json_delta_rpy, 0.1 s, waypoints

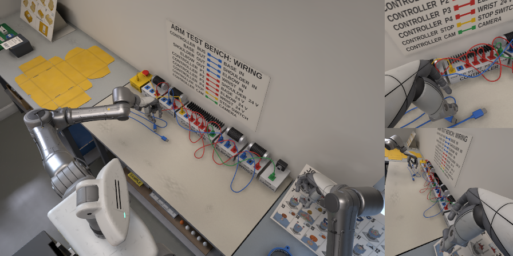R 561 -330 1122, -25 23 -94, 68 74 0, 10, tips 17 32 122, 18 70 124, 6 47 80, -11 43 71. L 575 402 913, 4 -32 -95, -100 -8 -1, 12, tips 15 -31 134, 16 -71 136, 7 -47 80, -11 -43 71. Base. Camera 1 -364 2058, 45 41 -79, 68 -73 0

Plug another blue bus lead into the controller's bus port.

{"right": {"position": {"x": 0.1, "y": -0.1, "z": -0.2}, "rotation": {"roll": -0.1, "pitch": 0.0, "yaw": 0.0}, "thumb": {"thumb_x": 0.2, "thumb_y": -0.8, "thumb_z": 0.1}, "index": {"index_x": 0.0, "index_y": 0.3, "index_z": -0.1}, "middle": {"middle_x": -0.1, "middle_y": 0.2, "middle_z": 0.4}, "ring": {"ring_x": 0.0, "ring_y": 0.0, "ring_z": 0.1}}, "left": {"position": {"x": -15.3, "y": -5.2, "z": -31.4}, "rotation": {"roll": -13.2, "pitch": -0.3, "yaw": 0.5}, "thumb": {"thumb_x": 0.0, "thumb_y": 1.2, "thumb_z": -0.1}, "index": {"index_x": -0.2, "index_y": -0.5, "index_z": -0.1}, "middle": {"middle_x": -0.2, "middle_y": -0.3, "middle_z": 0.0}, "ring": {"ring_x": 0.0, "ring_y": 0.0, "ring_z": 0.1}}, "base": {"forward": 0.6, "left": 0.5, "turn_left": 0.0}}
